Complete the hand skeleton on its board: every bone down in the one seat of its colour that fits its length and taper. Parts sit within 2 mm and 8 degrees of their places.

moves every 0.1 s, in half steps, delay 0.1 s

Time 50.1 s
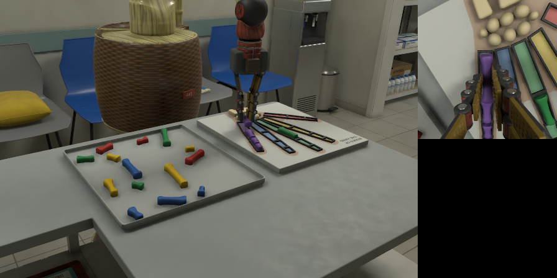C523 R528597528500600500598500520014e494440573

hold
hold
hold
R498496501
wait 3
R496506501
R494516502
R496518501
R498512501
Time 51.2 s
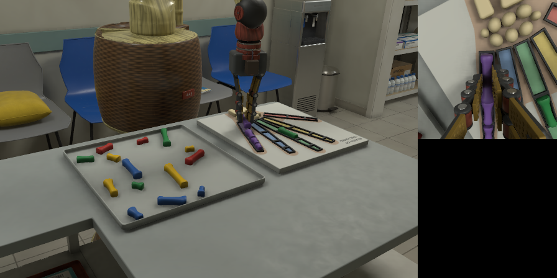C523 R527599528500600501598500520014e494441572

R498506501
R499504502498500501510
R499502502498500501508
hold
hold
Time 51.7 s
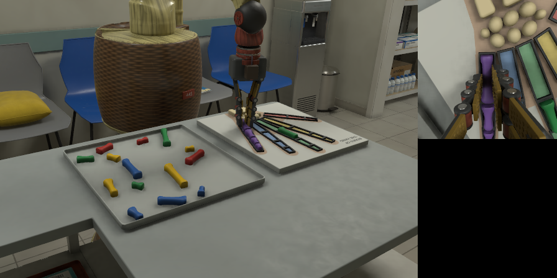C523 R527601528500600500598500520014e495443572

hold
hold
hold
hold
R498484501
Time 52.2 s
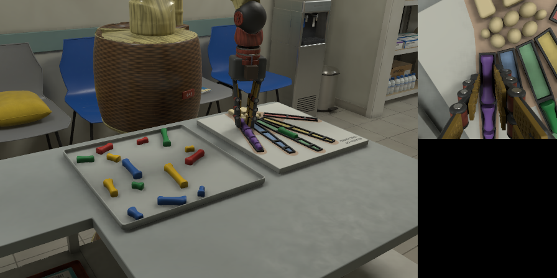C523 R527602528500600500598500520022e495443571

R498470499500500500503
R496462493499492498500
R493464483500482500500
R486472464500466500500
R481478445500448500500
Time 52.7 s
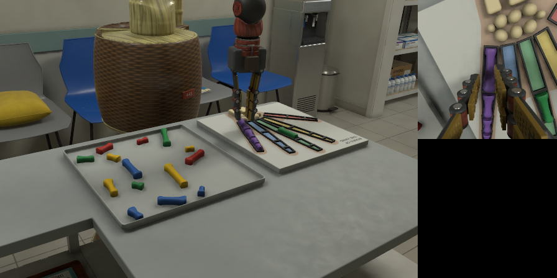C523 R526595525500600500596500529024e492439573

R476486432500434500500
R473492422501426502500
R472496420499422502500
R472496420498420501500
R472496420498420501500
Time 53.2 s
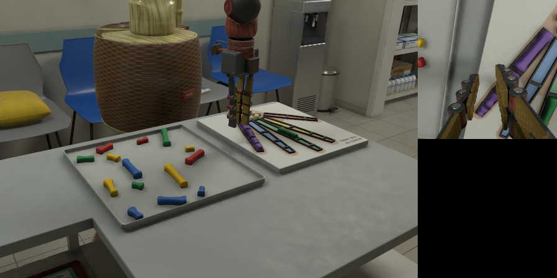C523 R519593504500600501554499584025e487443563

R472496420498420501500
R472498420498420501500
R473498422498420501500
R475496422498420501500
R473496422496420501500
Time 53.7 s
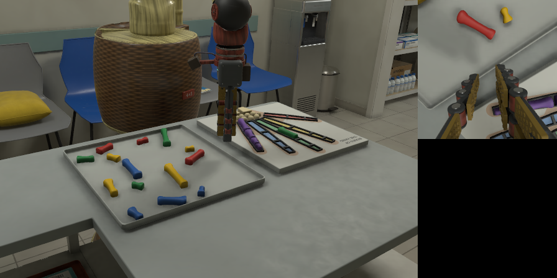C523 R512593482500600501484499599025e483451552

R473496422496420501500
R473496422498420501500
R475500422498420501500
R472506420498422501500
R474514424498422501500
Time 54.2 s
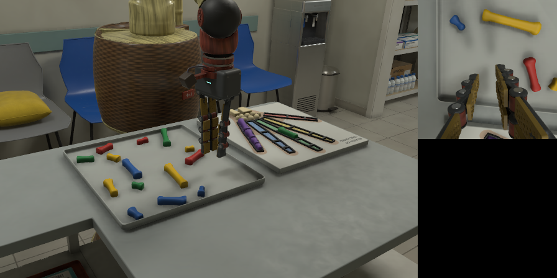C523 R505594460500600501422499563025e480462541

R474518426498424499500
R479520437498434499500
R482518449498448501500
R489514466496464501500
R493508481496478501500
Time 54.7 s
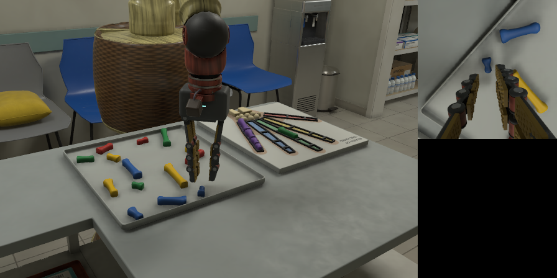C523 R499600444500600501401500514025e477476532

R497500495498488501500
hold
hold
hold
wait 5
R501506502
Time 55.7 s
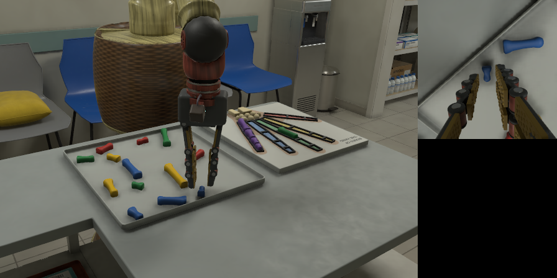C523 R499600443500600500400500509025e477477531

R499516498499502498500
R500518500
R498512501
hold
hold
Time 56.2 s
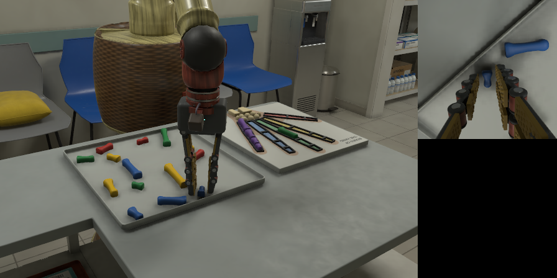C523 R499605443500600501400500510025e477480530

R501494502
R501496502500500500475
hold
hold
hold
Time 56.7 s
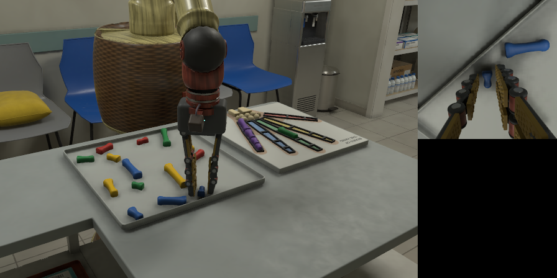C523 R499604443500600501400500510025e477480530

hold
hold
hold
hold
hold
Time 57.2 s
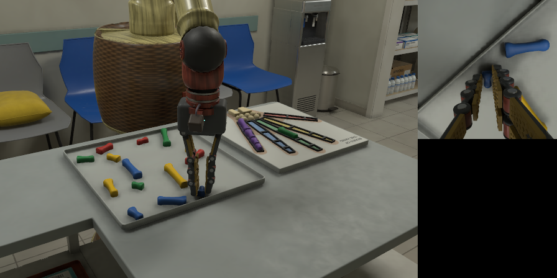C523 R499604443500600500400500510014e477480530

hold
hold
hold
R499478504
R499460504
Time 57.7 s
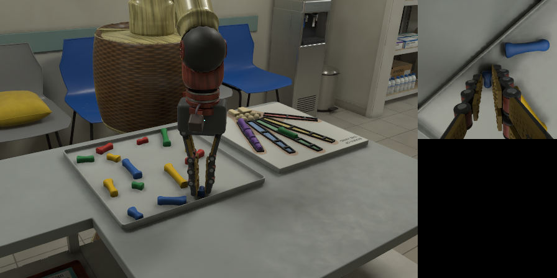C523 R499603443500600501400500510014e477480530

R504446507498508501500
R512450513500518500500
R523460525500532500500
R534472534502548499500
R545482544502562499500
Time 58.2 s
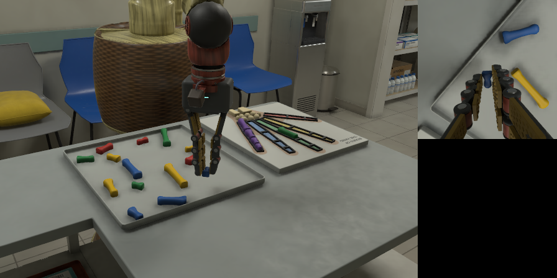C523 R502594446500600500404500527014e478472534

R550488547500570500500
R551492551500572500500
R549494551502572499500
R550494549502574499500
R551496551502574499500
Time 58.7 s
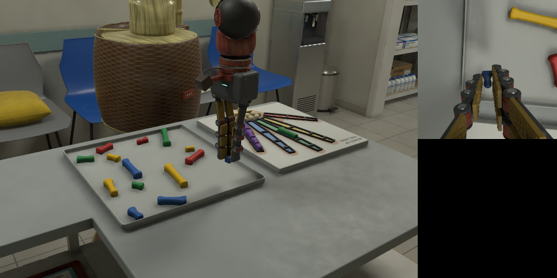C523 R516592458500600500439500579014e484465540

R551498551499574498500
R551496551499574498500
R551494551501574498500
R551496551502574499500
R550496549502574499500
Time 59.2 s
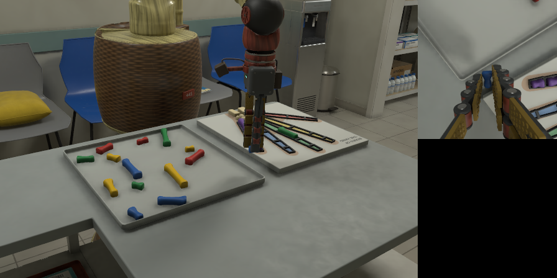C523 R529592470500600500502500600014e491461546

R550496549500574500500
R550498549499574498500
R549502551501574498500
R549508551501572498500
R548510547500570500500
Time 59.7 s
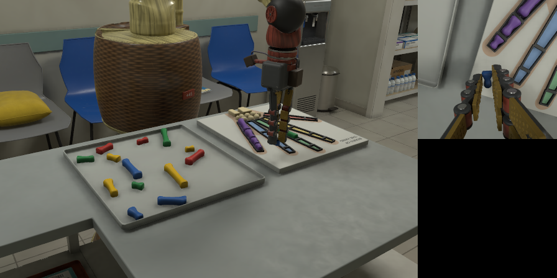C523 R544593484500600500569500572014e500458553

R542512542500562500500
R534512534501550498500
R521508523501534498500
R512504515500520500500
R506500509500510500500
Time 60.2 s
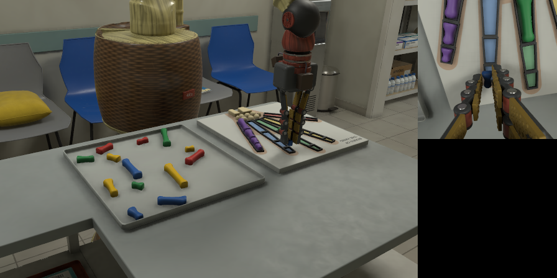C523 R552597491500600500592500540014e505459556

hold
hold
hold
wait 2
R496496501
hold
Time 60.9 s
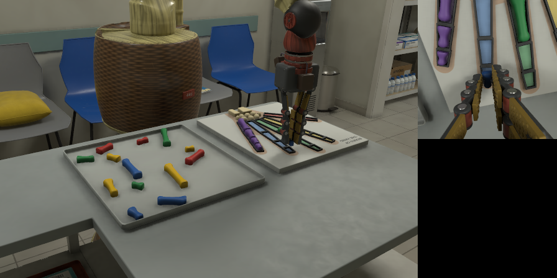C523 R552597491500600500592500538014e505459556

hold
hold
R501506502
R503514503
R501518504
R499512502
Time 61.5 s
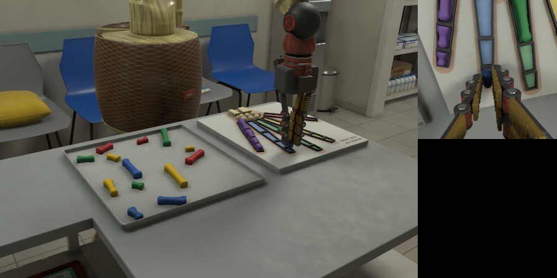C523 R553599491500600500592500538014e506461555

R499508502
R499504502499500498510
R499500502500500500509
hold
hold
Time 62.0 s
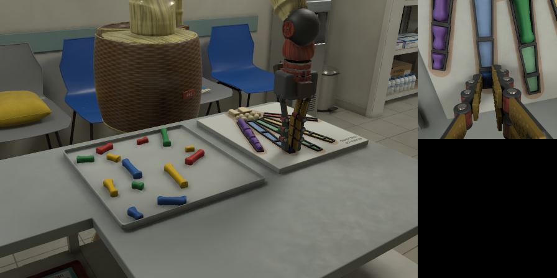C523 R553601491500600500592500538014e506462555

hold
hold
hold
hold
R499484502
R498470501500500500504
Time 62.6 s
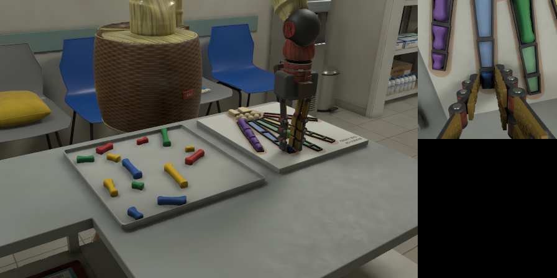C523 R553602491500600500592500538023e506462555

R492460494
R480464487500498500500
R461472471500496500500
R445478457500494500500
R431486444500492500500
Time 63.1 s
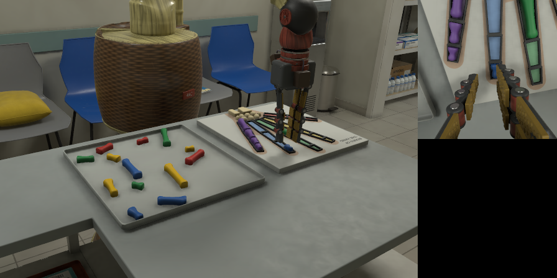C523 R547594487500600500592500540027e501458554

R423490436500492500500
R418494433498492501500
R418496433498490501500
R417498437498490501500
R418496435498492501500
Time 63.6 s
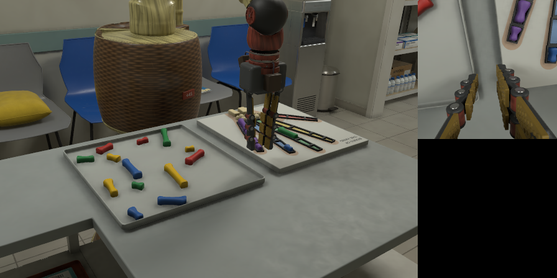C523 R526593470501600501588499548027e489461545

R418496435499492502500
R418496435499490502500
R418496435498490501500
R418496435498492501500
R419498437498492501500
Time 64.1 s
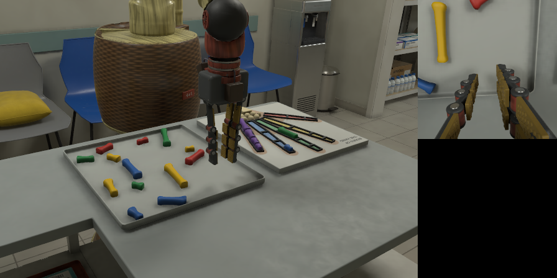C523 R505593452501600500584499555027e478468536

R420496434498492501500
R418500435498492501500
R418506435499490502500
R419514439499490502500
R424516440498492501500
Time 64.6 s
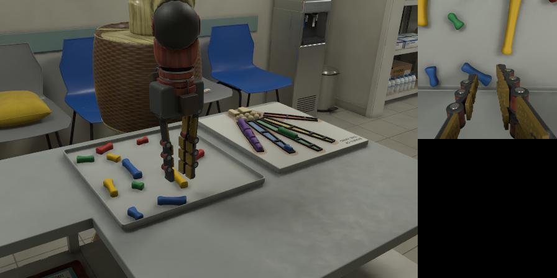C523 R483594434500600501579499561027e467481527

R434520447498494501500
R445518459498494501500
R464514474
R477508485498498501500
hold
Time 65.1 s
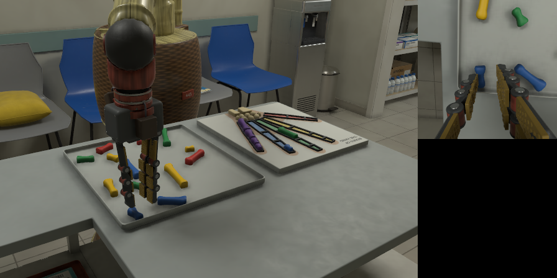C523 R469599422500600501576499565027e460497521

R497498503
hold
hold
hold
hold
hold
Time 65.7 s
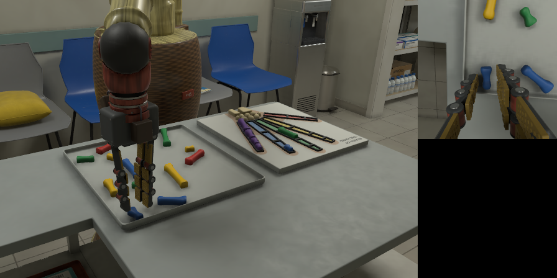C523 R468600421500600500576500565027e460497521

R502494506
hold
hold
R499496504
hold
R499502502
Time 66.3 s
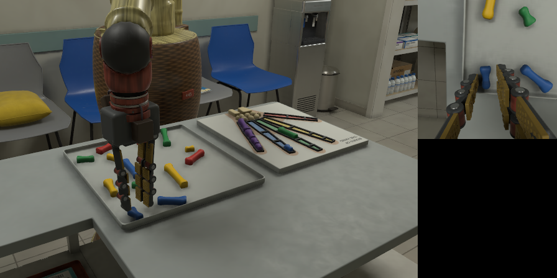C523 R468600421500600500576500565027e460497521

R497510503
R497518503
R499516502
R499510504
hold
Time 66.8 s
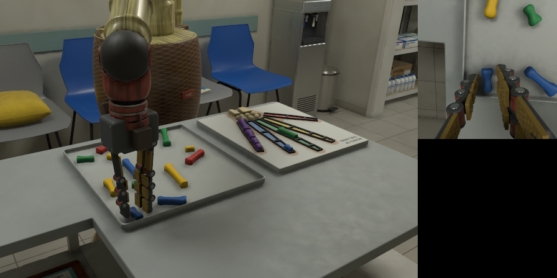C523 R468604421500600501576500565027e460501520

hold
hold
R500496506500500500473
hold
R501496504
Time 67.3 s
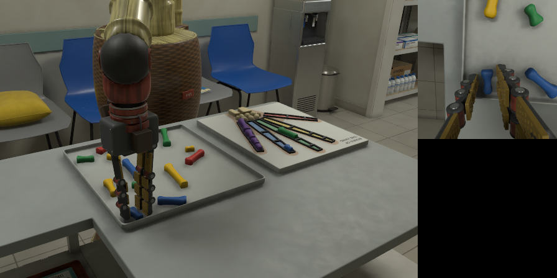C523 R468604421500600501576500565027e460501520

hold
hold
hold
hold
hold
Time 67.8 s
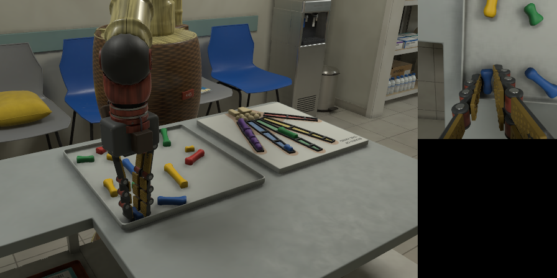C523 R468604421500600501576500565017e460501520

hold
hold
hold
hold
R499476504
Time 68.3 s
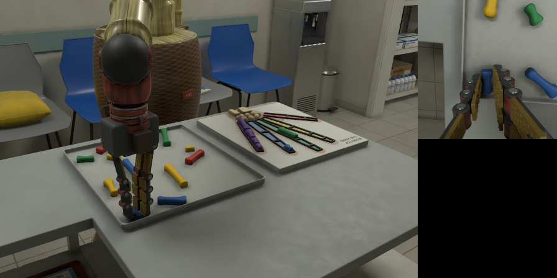C523 R468604421500600501576500565016e460501520

R500458506
R507446512498502501500
R517452524
R536458540500504500500
R550470557502506499500
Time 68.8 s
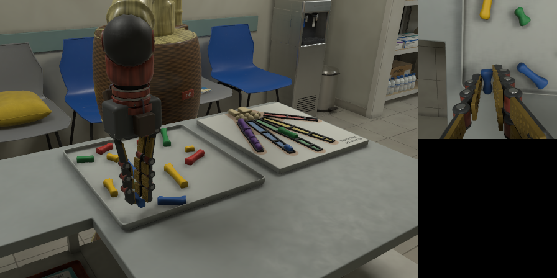C523 R471595423500600499576501565016e462488524

R566482569502508499500
R574488575502508499500
R577492581502508499500
R576494581500508500500
R576494581500508500500
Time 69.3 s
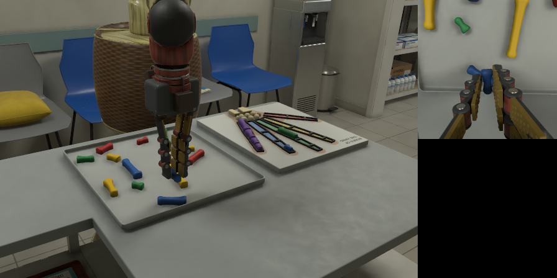C523 R487592440500600500580500560016e470473531

R576494581502508499500
R577494579502508499500
R577496579501508498500
R577496579501508498500
R576496581502508499500
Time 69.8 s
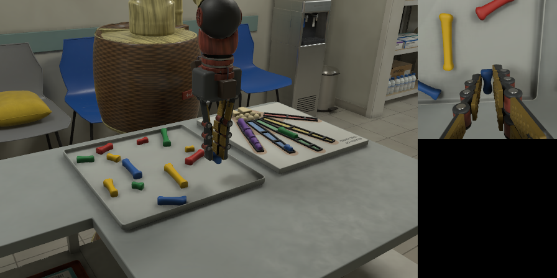C523 R510592462500600499585501553016e483460544

R576496581502508499500
R577498581502508499500
R577498581501508498500
R577502581499508498500
R575506579500508500500
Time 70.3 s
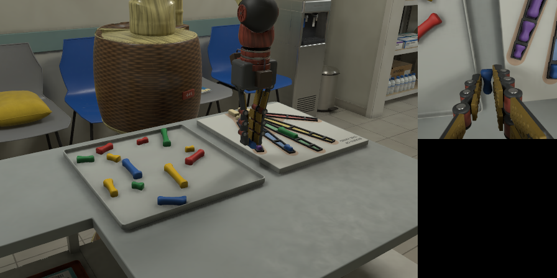C523 R530593482500600500589500546016e494454554

R572510576502508499500
R561514566502508499500
R550514555501506498500
R535508538
R521502523
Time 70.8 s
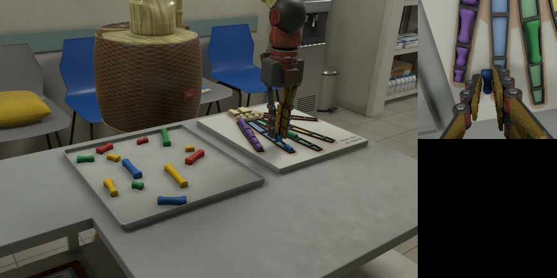C523 R547596499500600500591500540016e503454561

R507498511500502500500
R501498504
hold
hold
hold
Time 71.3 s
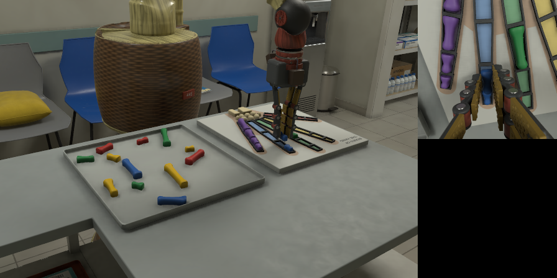C523 R549597501500600500592500540016e504454561

hold
hold
R498496501
hold
R498496501
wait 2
R499506502
R497514503
R497516503
R498512501
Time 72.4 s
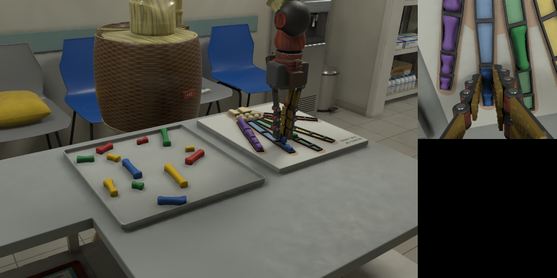C523 R548599501500600500592500540016e504456560

R499508502
R499506502499500498510
R499502502499500498508
R499498502500500500500
hold
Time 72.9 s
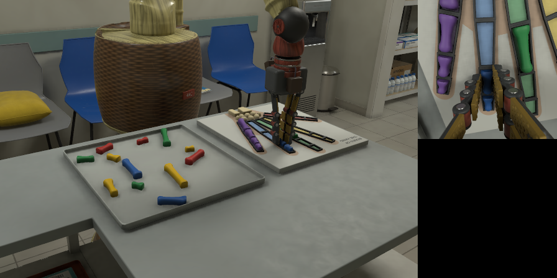C523 R548602501500600500592500540016e504457560

hold
hold
hold
hold
hold
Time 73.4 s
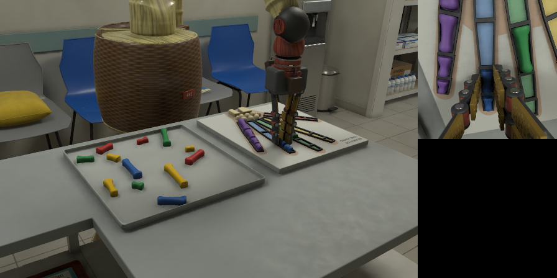C523 R548601501500600500592500540024e505457560

hold
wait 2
R498482501
R498470501500502500500
R492462492500508500500
R479464485500516500500
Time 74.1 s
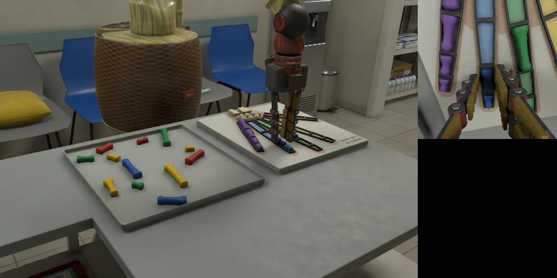C523 R548598500500600500592500539024e503454561

R464470464500530500500
R446478446500544500500
R431488429500558500500
R421492422500566500500
R417494421500568500500
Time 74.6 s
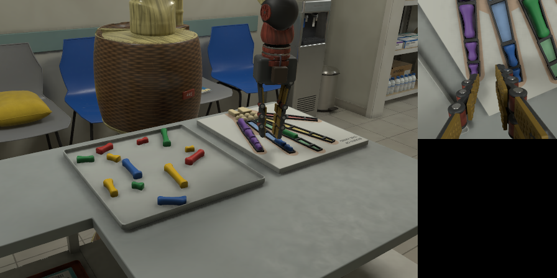C523 R536593487500600500600500502024e494454554

R419496420500568500500
R421496420498568501500
R421498422498568501500
R421496422498568501500
R421496420498568501500
